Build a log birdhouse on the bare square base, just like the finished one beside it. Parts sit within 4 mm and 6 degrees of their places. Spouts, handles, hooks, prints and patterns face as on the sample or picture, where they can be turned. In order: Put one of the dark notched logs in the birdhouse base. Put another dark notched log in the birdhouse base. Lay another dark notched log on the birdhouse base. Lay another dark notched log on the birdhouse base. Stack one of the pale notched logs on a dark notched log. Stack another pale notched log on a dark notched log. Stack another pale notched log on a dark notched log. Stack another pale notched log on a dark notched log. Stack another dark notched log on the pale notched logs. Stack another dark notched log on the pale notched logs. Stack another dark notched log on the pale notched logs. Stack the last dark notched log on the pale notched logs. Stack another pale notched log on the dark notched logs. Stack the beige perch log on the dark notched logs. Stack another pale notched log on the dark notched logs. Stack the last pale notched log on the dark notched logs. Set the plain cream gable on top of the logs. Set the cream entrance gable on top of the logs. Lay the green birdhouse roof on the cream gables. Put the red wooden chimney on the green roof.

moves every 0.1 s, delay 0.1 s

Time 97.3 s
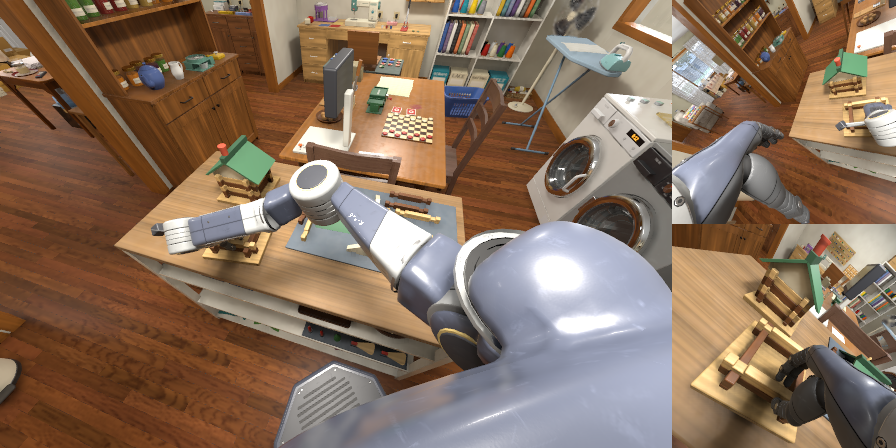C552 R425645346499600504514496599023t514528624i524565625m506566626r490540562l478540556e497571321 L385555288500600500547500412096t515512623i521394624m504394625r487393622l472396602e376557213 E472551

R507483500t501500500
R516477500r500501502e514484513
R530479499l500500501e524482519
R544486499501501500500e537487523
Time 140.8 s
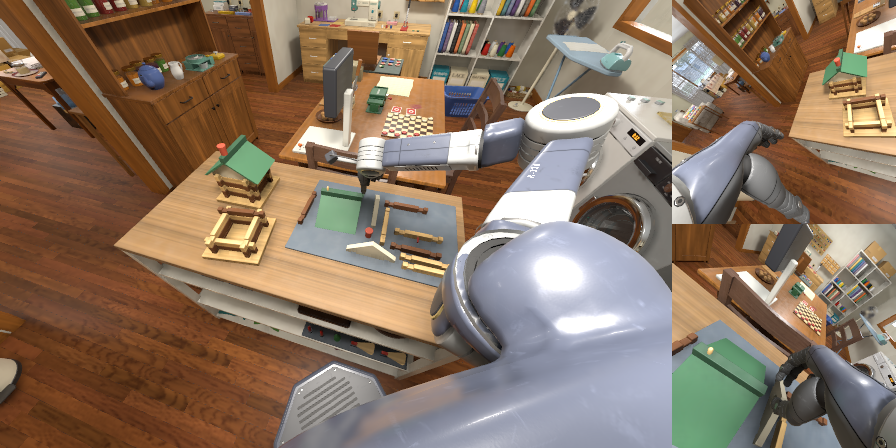C552 R530624386501600506523493597023t514528624i524566625m506566625r490540566l478539559e586545323 L384555288500600500547500412096t515512623i521394624m504394625r487393622l472396602e375557212 E472551

R553503506500502500500e526499476
R552507506e522502478
R551510506501502500500e520505479
R548513505e516506482
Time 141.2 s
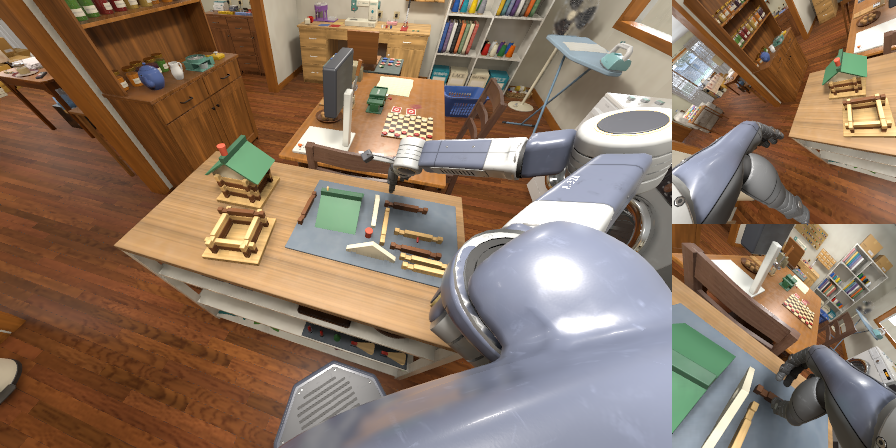C552 R553626389501600506525493597023t514528624i524566625m506566625r490540566l478539559e598545312 L384555288500600500547500412096t515512623i521394624m504394625r487393622l472396602e375557212 E472551

R543518504500501500500
R535523504
R527526503
R518527501e503518499
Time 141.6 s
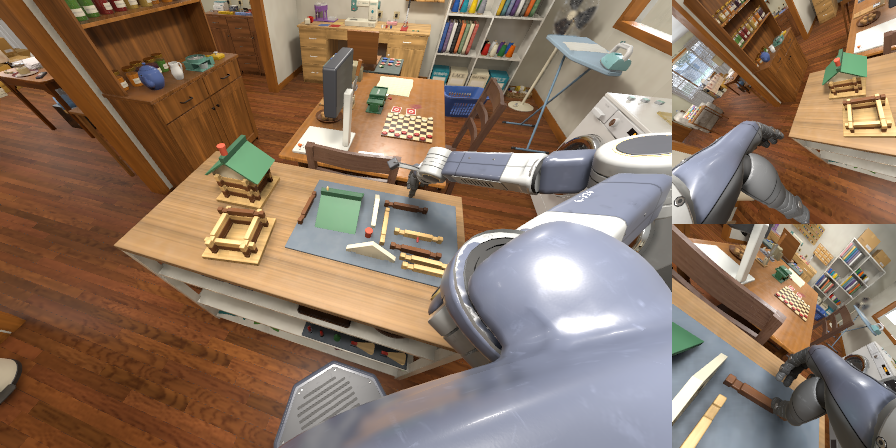C552 R570635391501600506526493596023t514528624i524566625m506566625r490540566l478539559e605549305 L384555289500600500547500412096t515512623i521394624m504394625r487393622l472396602e375557213 E472551

R510526500e499518504
R503520500
R500512499
R500505498
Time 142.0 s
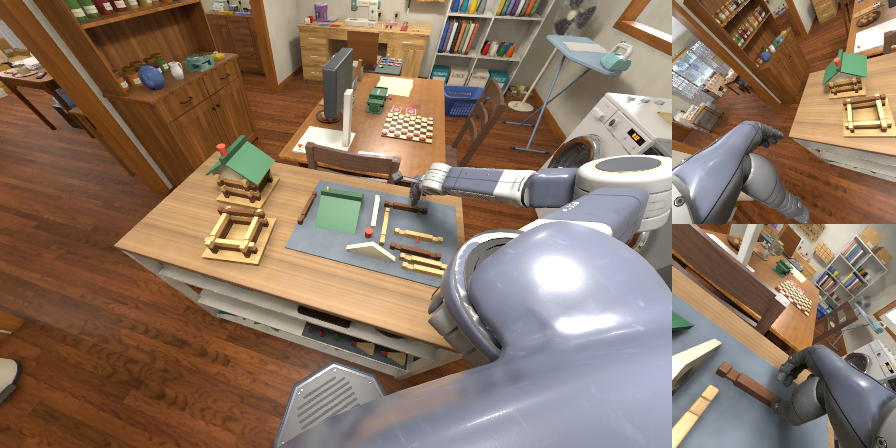C552 R574646391501600506526493596023t514528624i524566625m506566625r490540566l478539559e605557305 L384555289500600500547500412096t515512623i521394624m504394625r487393622l472396602e375557212 E472551

hold
R500499499500501500500
hold
hold
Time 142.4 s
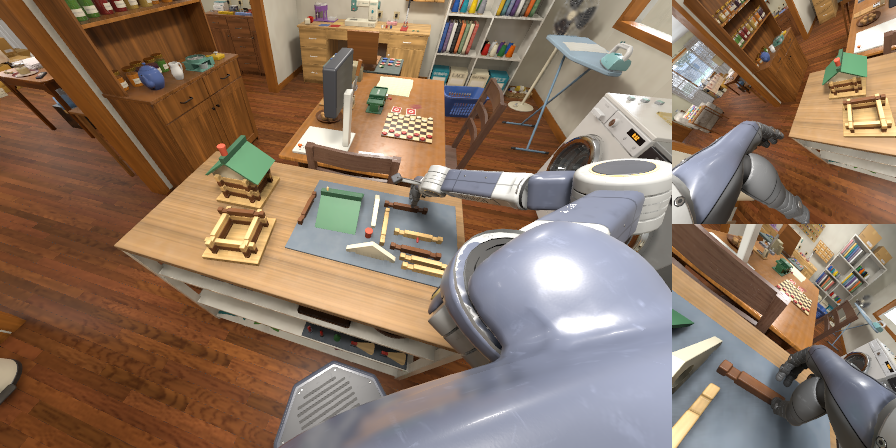C552 R574647391502600506527493596023t514528624i524566625m506566625r490540566l478539559e605558305 L384555289500600500547500412096t515512623i521394624m504394625r487393622l472396602e375557212 E472551

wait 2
R499499499
hold
R499499498
hold
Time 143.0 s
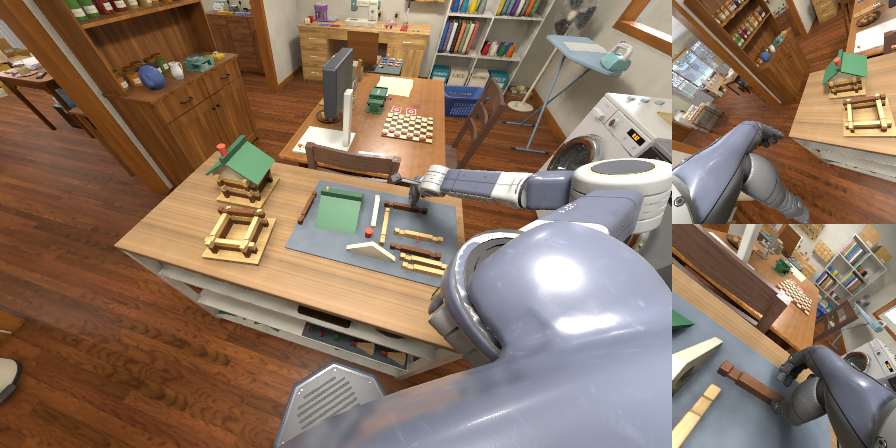C552 R574647391502600506527493596023t514528624i524566625m506566625r490540566l478539559e605558306 L384555289500600500547500412096t515512623i521394624m504394625r487393622l472396602e375557212 E472551

hold
hold
R501502499
R501505498501500499500
R501509498
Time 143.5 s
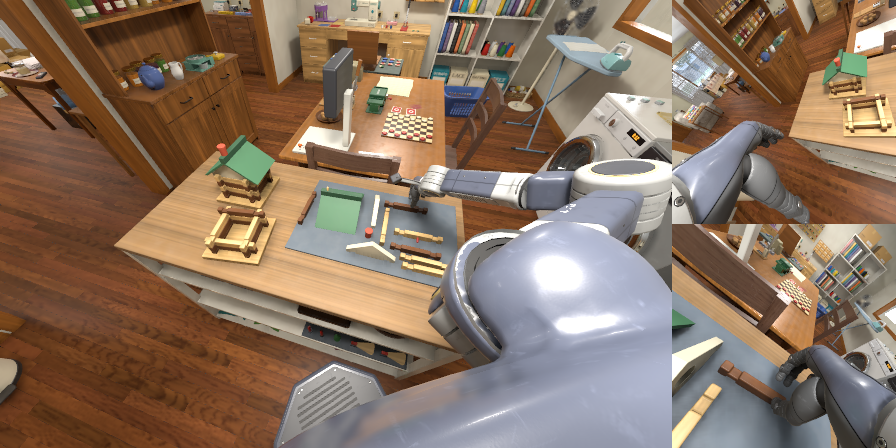C552 R574647391502600506527493596023t514528624i524566625m506566625r490540566l478539559e605559305 L384555289500600500547500412096t515512623i521394624m504394625r487393622l472396602e375557212 E472551

R501511498
R500510499
R500509499
R500506499
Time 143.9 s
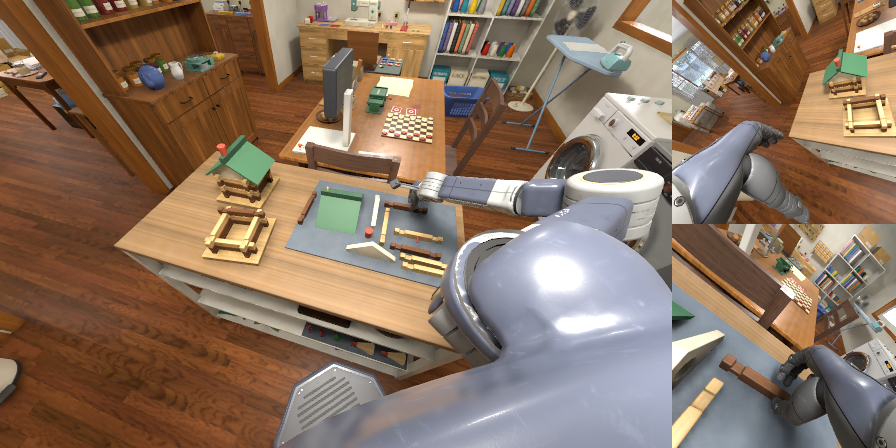C552 R574652391502600507527493596023t514528624i524566625m506566625r490540566l478539559e605563305 L384555289500600500547500412096t515512623i521394624m504394625r487393622l472396602e375557212 E472551

R500503499e498500503
hold
hold
hold
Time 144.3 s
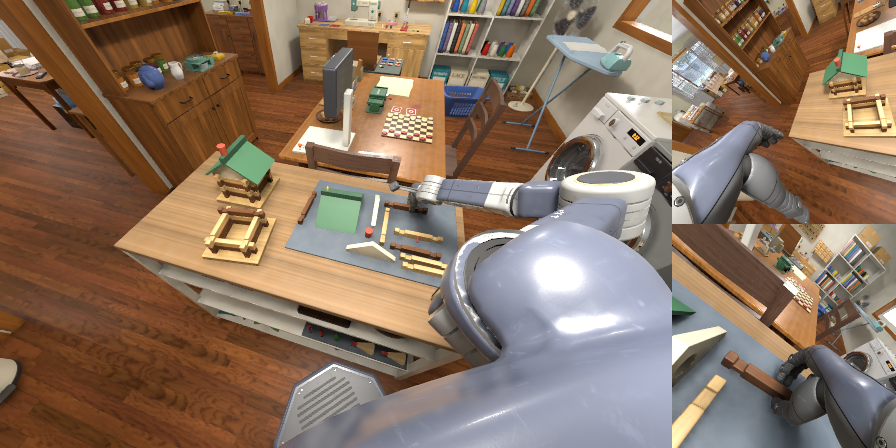C552 R574654391502600507527492596023t514528624i524566625m506566625r490540566l478539559e605563306 L384555289500600500547500412096t515512623i521394624m504394625r487393622l472396602e375557212 E472551

Rt501505500i500496500m500495500
hold
Rt500505500i500496500m500495500
Rt500505500i500496500m500494500
Rt500500499i500496501m500499500
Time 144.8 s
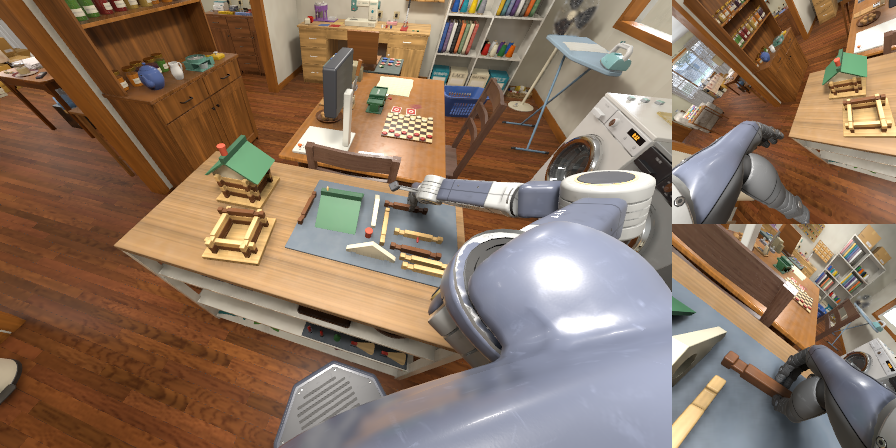C552 R574653391502600507527492596015t515532625i524562625m506561626r490540566l478539559e605563306 L384555289500600500547500412096t515512623i521394624m504394625r487393622l472396602e375557212 E472551

Rt500503499i499500500m500498499
Rt501510497i499498498m500495497r500500499l501500499
Rt501516495i499495497m499493496r500500497l501500497
R500496499t501517495i499493498m499492497
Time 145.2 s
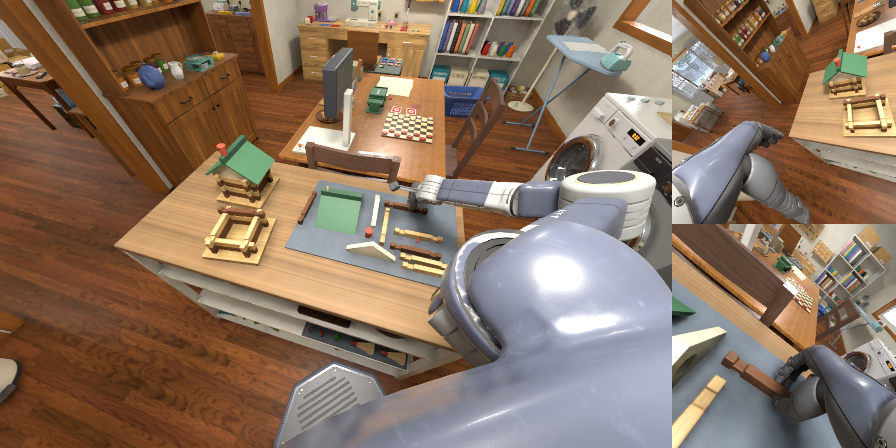C552 R574653391502600507527492596014t515532624i524561626m507560626r490540566l478539559e605563306 L384555289500600500547500412096t515512623i521394624m504394625r487393622l472396602e375557213 E472551

R500490499r500500497l501500497
R499480499r500500497
R497468498l500501498
R492461496m500492496r500500497l500500498e500469498
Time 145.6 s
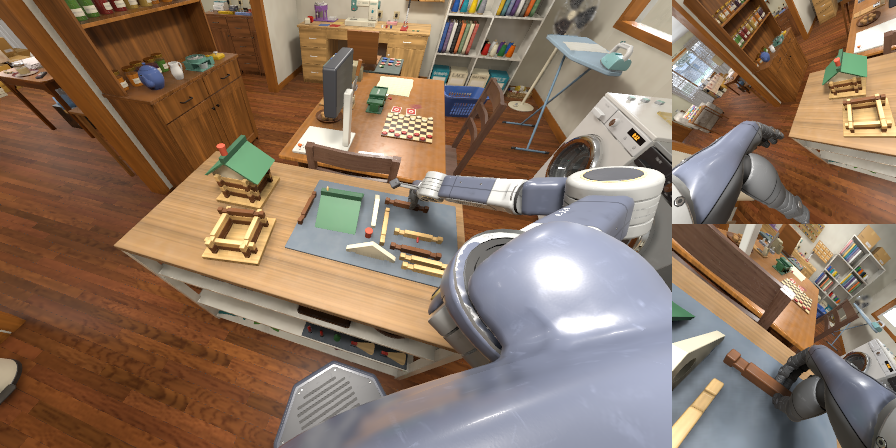C552 R574649391502600507527492596011t515534624i524561625m506560626r490540561l479539555e605561305 L384555288500600500547500412096t515512623i521394624m504394625r487393622l472396602e375557212 E472551

R484460494
R475464491t501515495r500501497l500501498
R468469489499499500500e492479506
R462475488e490483510
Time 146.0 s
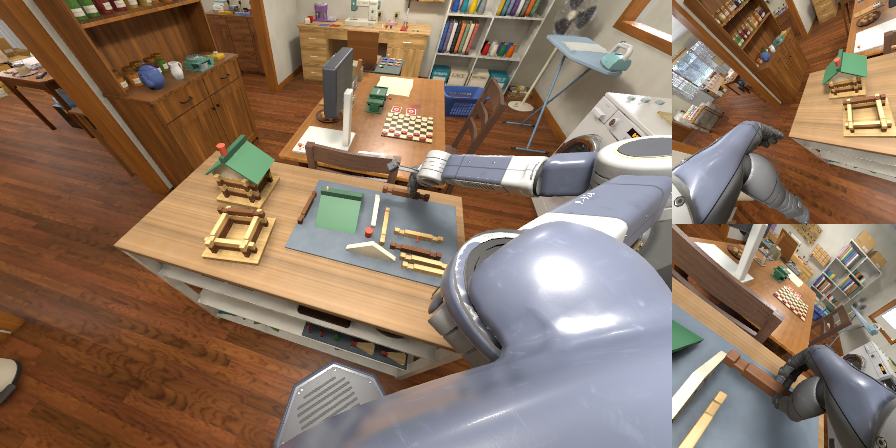C552 R569634389503600507527492596011t515534624i524561625m507560625r491540559l479539553e605549305 L384555289500600500547500412096t515512623i521394624m504394625r487393622l472396602e375557213 E472551

R457481486500498500500r499501499l500501499e487489514
R453486485e484494518
R451489484500499500500e480497522
R450492484499499500500r500501499e478500524
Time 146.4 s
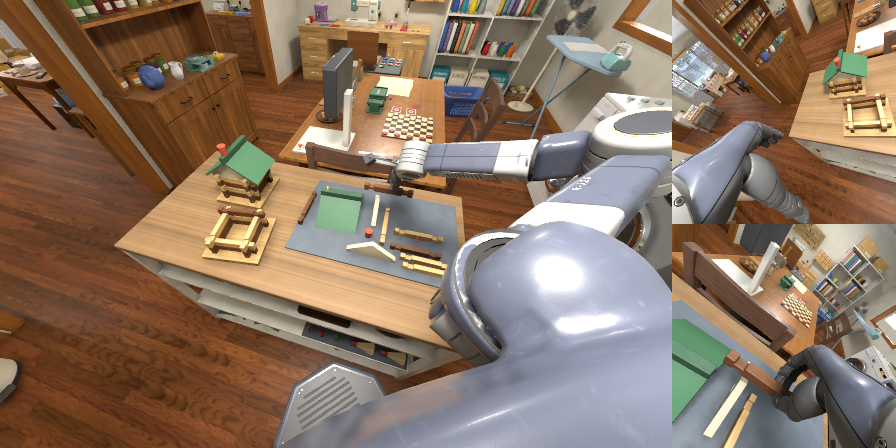C552 R551625384502600507525493597011t515534624i524561625m507560625r490541557l478541552e599543310 L384555289500600500547500412096t515512623i521394624m504394625r487393622l472396602e375557213 E472551

R450495484499498500500e476504525
R450498484e475517526
R450499483500499501500
R450500483500498501500
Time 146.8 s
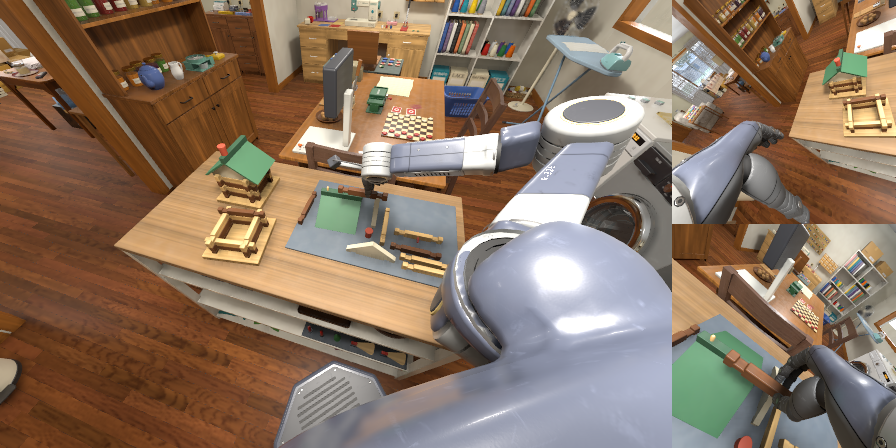C552 R529622377502600506523493597011t515534624i524561625m507560625r490542556l478541551e589546321 L384555289500600500547500412096t515512623i521394624m504394625r487393622l472396602e375557212 E472551

R450499484500498500500e458508525
R450499484e455505523
R450499484500499500500e454506520
R450500483500498500500e453506516
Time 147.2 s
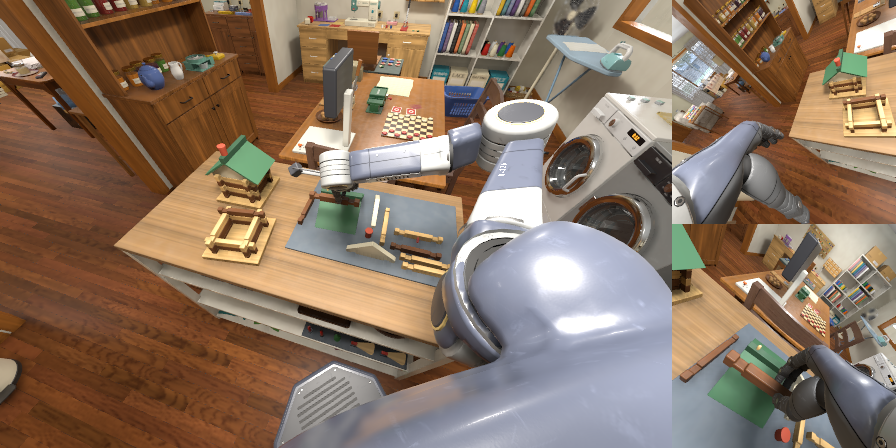C552 R507622371502600507521493598011t515534624i524561625m507560625r490542556l478541551e573550332 L384555288500600500547500412096t515512623i521394624m504394625r487393622l472396602e375557212 E472551

R450500484e452506513
R451499484500499500500e452508509
R451499484500498501500e452507505
R450500483e449507501
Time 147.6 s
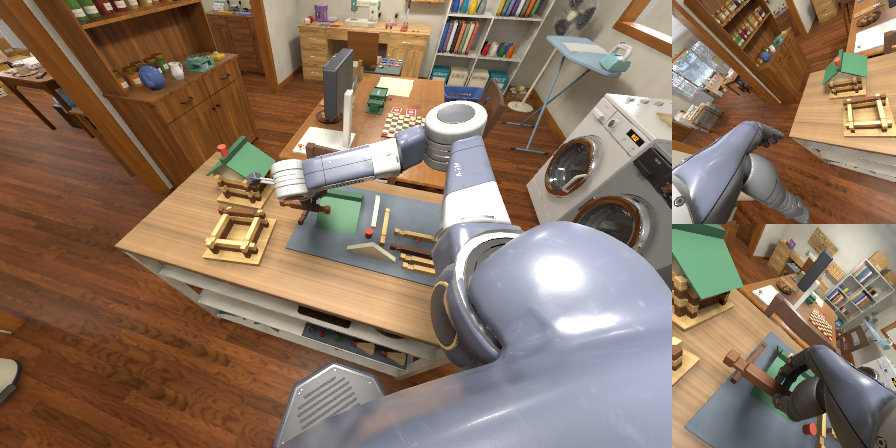C552 R481622363502600507519493598011t515534624i524561625m507560625r490542556l478541551e552554338 L384556288500600500547500412096t515512623i521394624m504394625r487393622l472396602e375558212 E472551

R450499484500499500500e450506498
R451500484500498500500e451506494
R451499484e451505490
R451500484500499501500e453506487
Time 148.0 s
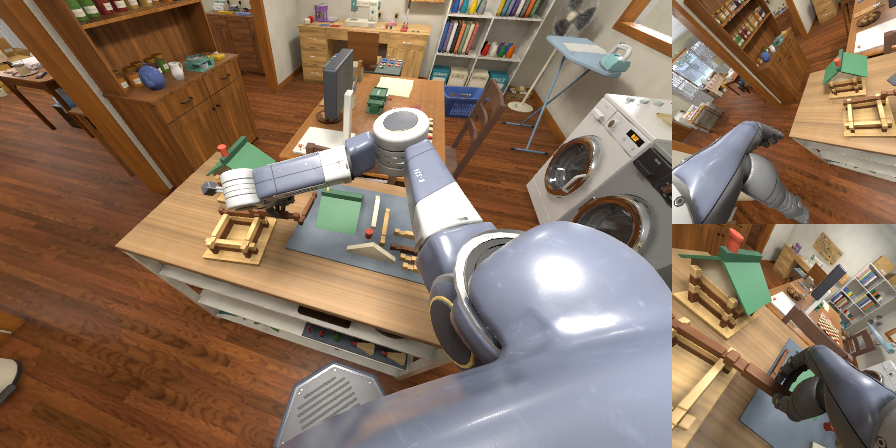C552 R462622357502600506517494598011t515534624i524561625m507560625r490542556l478541551e530556337 L384556288500600500547500412096t515512623i521394624m504394625r487393622l472396602e376558212 E472551

R451500484500499501500e453507483
R453503484e453508479
R455507485500499500500e455509476
R464512488
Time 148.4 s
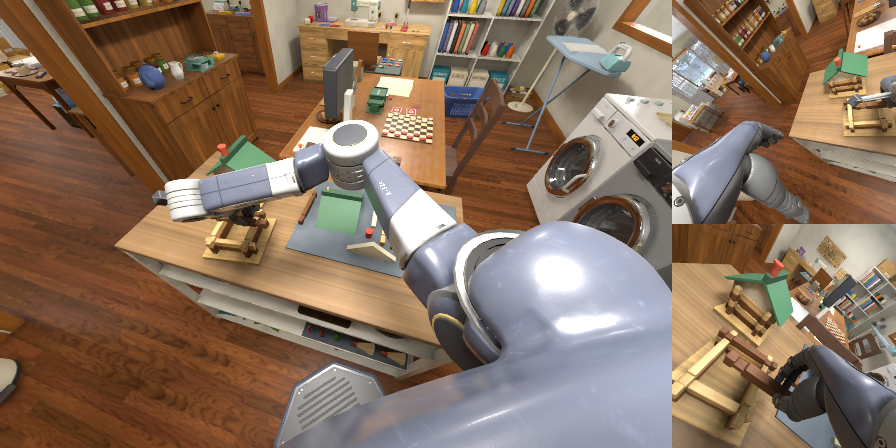C552 R439623350501600506516494599011t515534624i524561625m507560625r490542556l478541551e509559330 L384556288500600500547500412096t515512623i521394624m504394625r487393622l472396602e376558212 E472551

R478519493
R490519497
R498514499
R501508499
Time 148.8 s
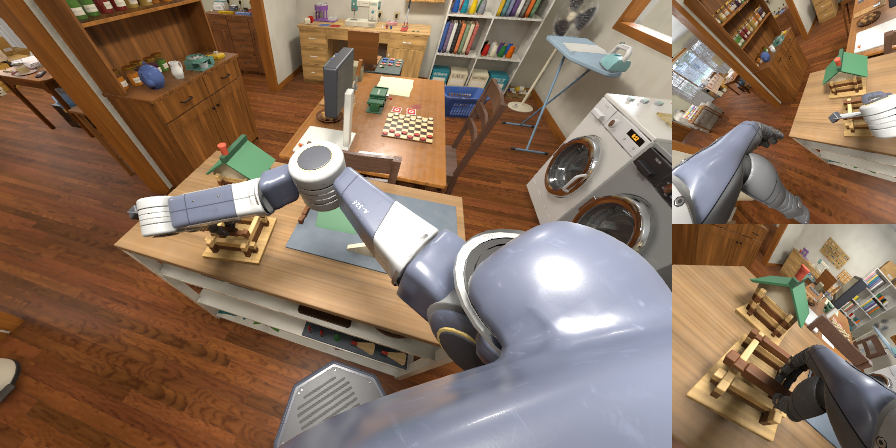C552 R425630346502600506515494599011t515534624i524561625m507560625r490542556l478541551e498564322 L385555288500600500547500412096t515512623i521394624m504394625r487393622l472396602e376557213 E472551

Rt500515495i499493497m499493497r500501500
hold
hold
hold
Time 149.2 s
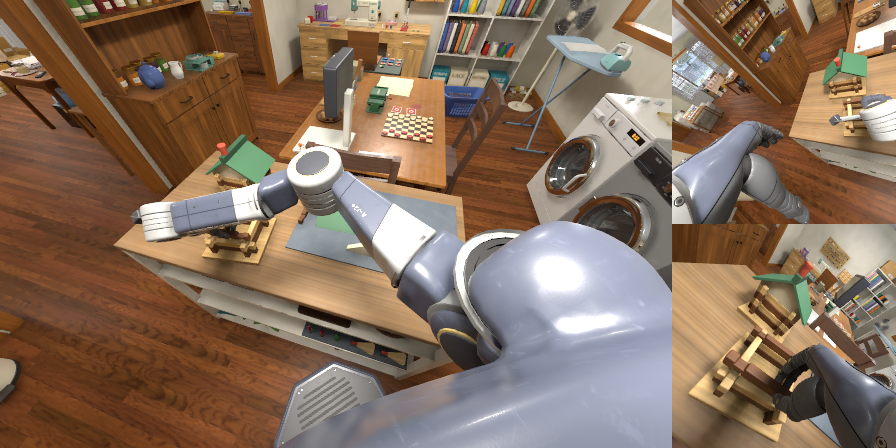C552 R425632346501600506515494599011t515534624i524561625m506560625r490543556l478541551e497565322 L385555288500600500547500412096t515512623i521394624m504394625r487393622l472396602e376557213 E472551

hold
R503499501
hold
hold
hold
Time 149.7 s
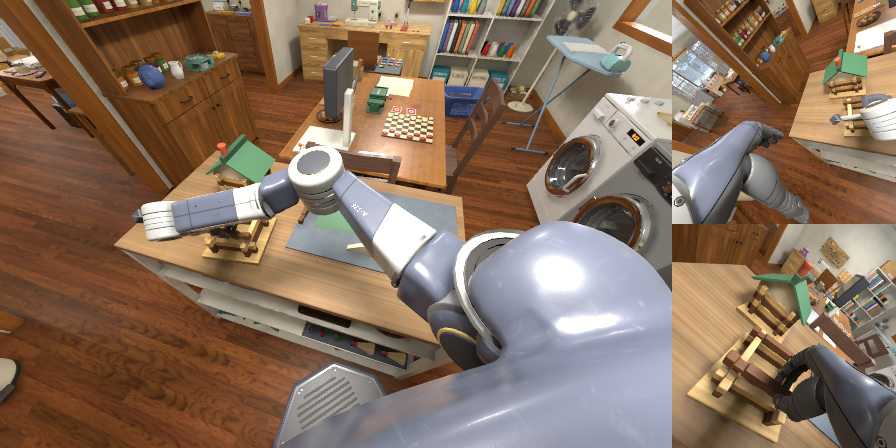C552 R425632346501600506515494599011t515534624i524561625m506560625r490543556l478541551e497565322 L385555288500600500547500412096t515512623i521394624m504394625r487393622l472396602e376557213 E472551

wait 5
R502502499499498500500
R502506499498497501500
R501509499498497501500
R501510499
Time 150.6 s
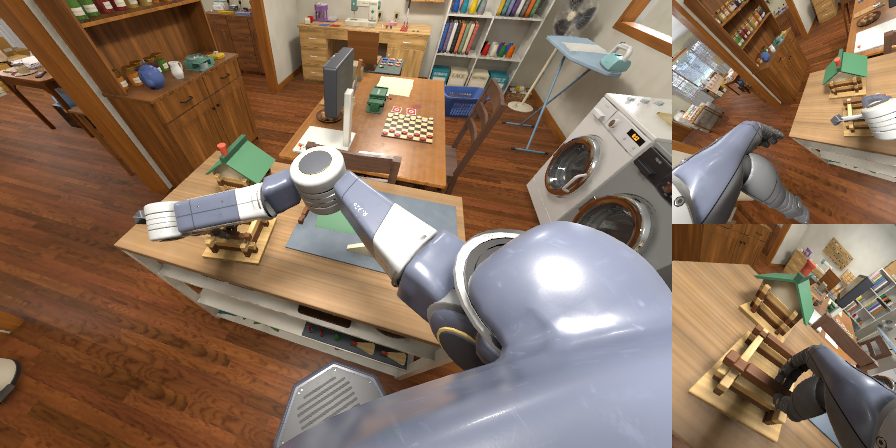C552 R425633346501600504513495599011t515534624i524561625m506560625r490543556l478541551e498566323 L385555288500600500547500412096t515512623i521394624m504394625r487393622l472396602e376557213 E472551

R502509499
R502508499
R501506500
R501503500
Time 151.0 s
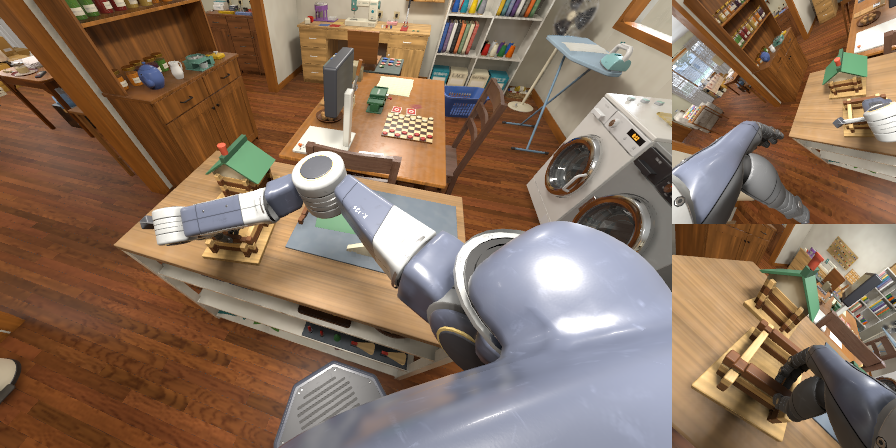C552 R425638346501600504511496599011t515534624i524561625m506560625r490543556l478541551e498568323 L385555288500600500547500412096t515512623i521394624m504394625r487393622l472396602e376557213 E472551

R502501500
hold
hold
Rt500511496i499495498m500494498
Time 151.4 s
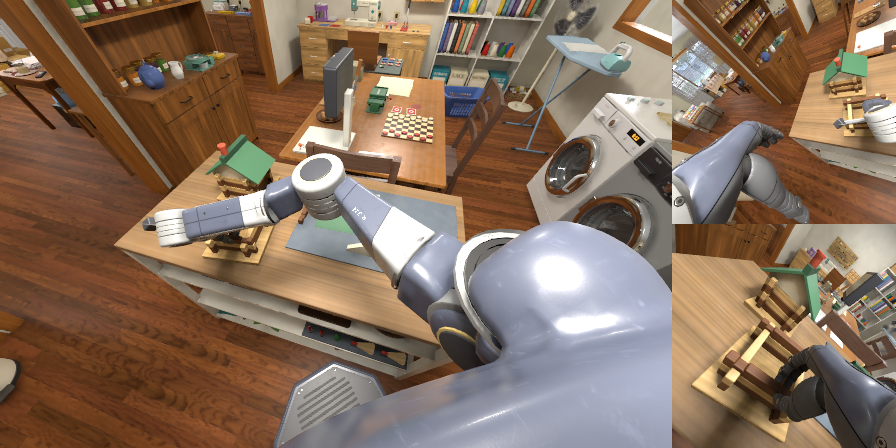C552 R425639346501600504511496599011t515534624i524561625m506560625r490543556l478541551e498569323 L385555288500600500547500412096t515512623i521394624m504394625r487393622l472396602e376557213 E472551

Rt500504499i500498499m500498499
Rt500499500i500501500m500501500
Rt500498500i500502500m500502500
Rt500497500i500503500m500503500
Rt500497500i500504500m500504500
Rt500497500i500503500r500499501l500499501
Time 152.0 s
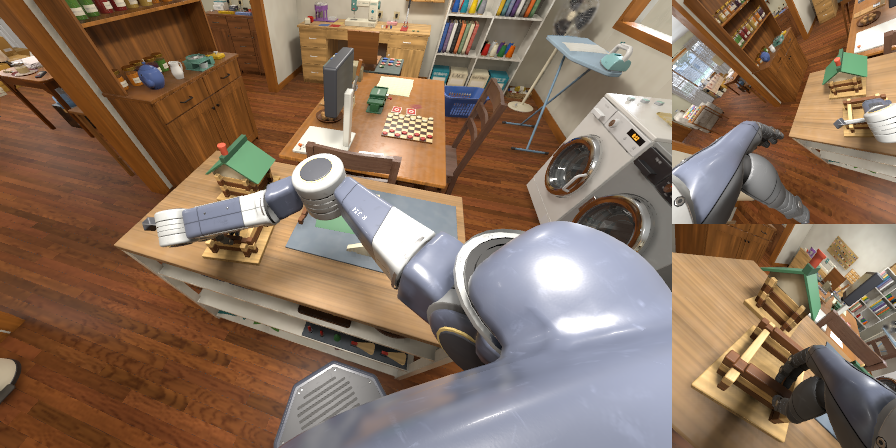C552 R425639346501600504511496599015t514532624i524562625m506562625r490543556l478541551e498569323 L385555288500600500547500412096t515512623i521394624m504394625r487393622l472396602e376557213 E472551

Ri500501501m500502500r500498504l500499504
R501498499l500499503
R501493499t501499500r500497504l501499506e497494499
R503486499r500499505
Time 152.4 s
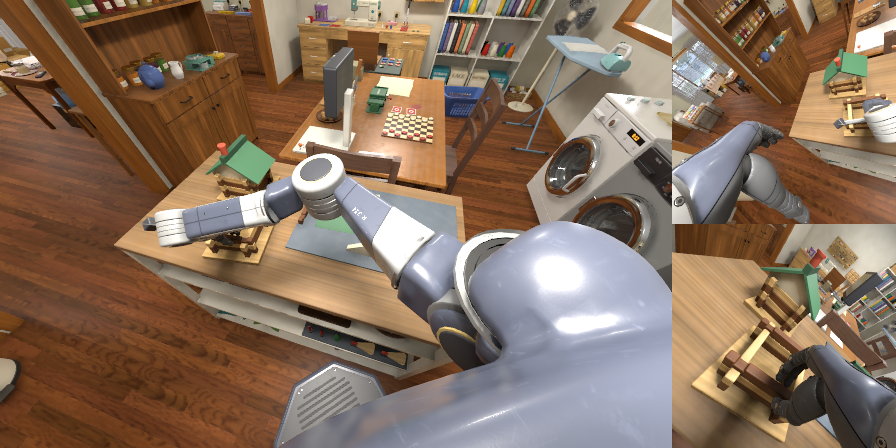C552 R425639346501600504511496599022t514528624i524566625m506565625r490541560l478540554e498569323 L385555288500600500547500412096t515512623i521394624m504394625r487393622l472396602e376557213 E472551

R513479500
R526477500r500501503l500500502
R540482500499501499500e532487521
R551490500498502499500e540489522
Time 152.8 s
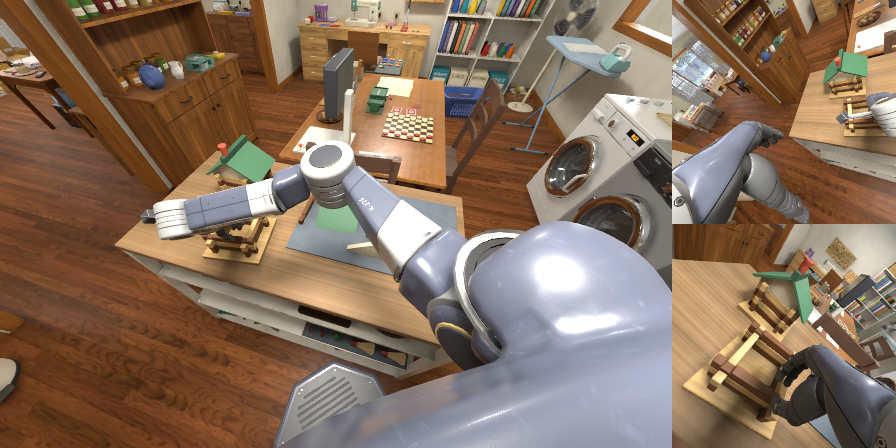C552 R429632346500600504511496599023t515528624i524565626m506566625r490540564l479539559e504564327 L385555288500600500547500412096t515512623i521394624m504394625r487393622l472396602e376557213 E472551

R556496500497502498500r500500501
R557498500496502498500e545495517
R557500500496503498500e546495514
R557500500496503497500e546497511
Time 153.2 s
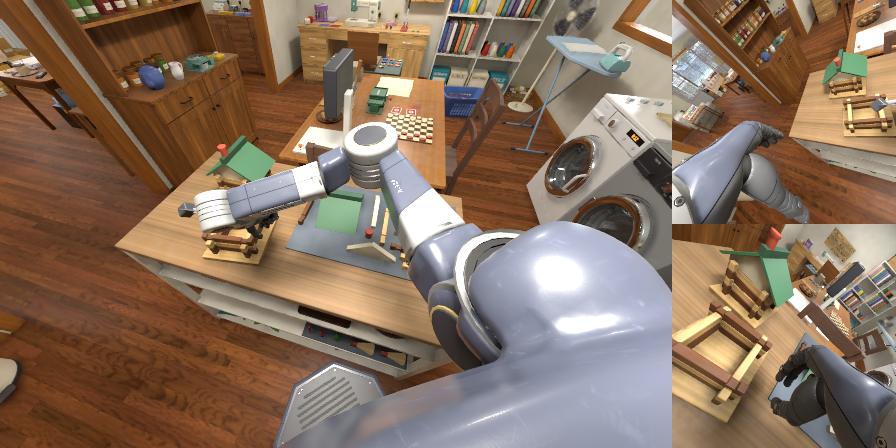C552 R450629346502600501513499599023t515528624i524565626m506566625r490540566l479539560e523561336 L385556288500600500547500412096t515512623i521394624m504394625r487393622l472396602e376558212 E472551

R556500500496503497500e547496506
R556500500496503498500e549494503
R557500500496503498500e549493499
R557500500496502498500
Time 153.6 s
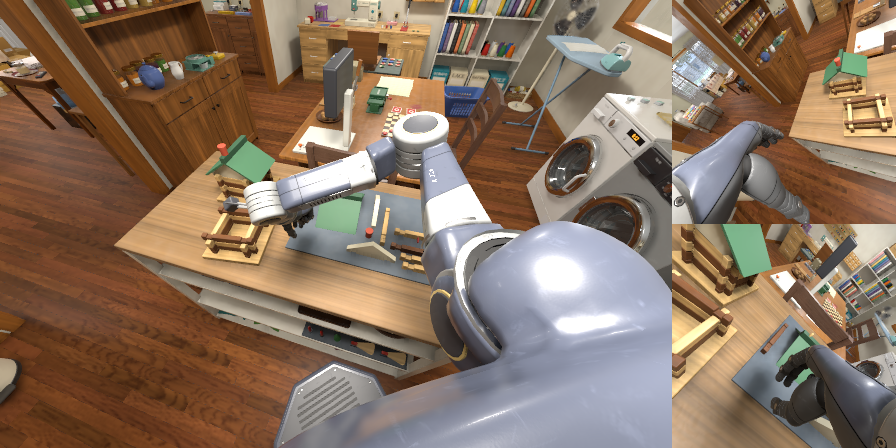C552 R475629346505600495518504598023t515528624i524565626m506566625r490540566l479539560e545558338 L384555288500600500547500412096t515512623i521394624m504394625r487393622l472396602e376557212 E472551

R556499500497502498500
R556499500497503498500e551493486
R556500500496503497500e550492482
R556500500496503497500e549490478
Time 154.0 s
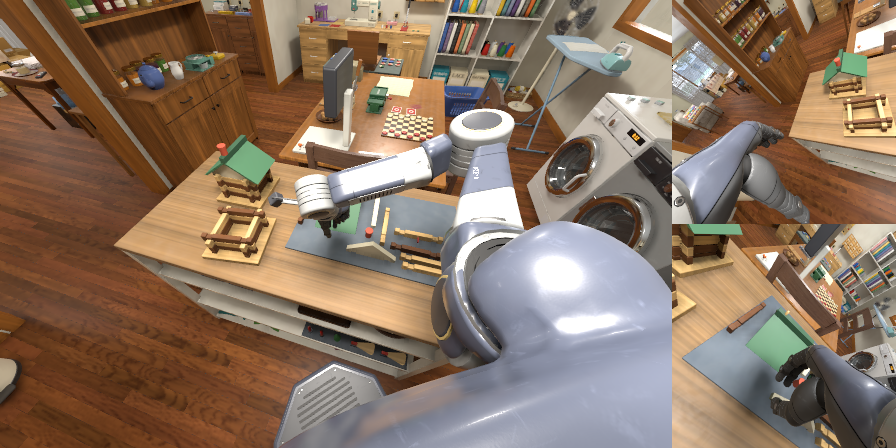C552 R502628345507599489522509597023t515528624i524565626m506566625r490540566l479539560e568554334 L384555288500600500547500412096t515512623i521394624m504394625r487393622l472396602e375557213 E472551

R555500500496503498500e549489473
R556500500496503498500e548489468
R556502500496503498500e545490464
R555503500497502498500e539490462
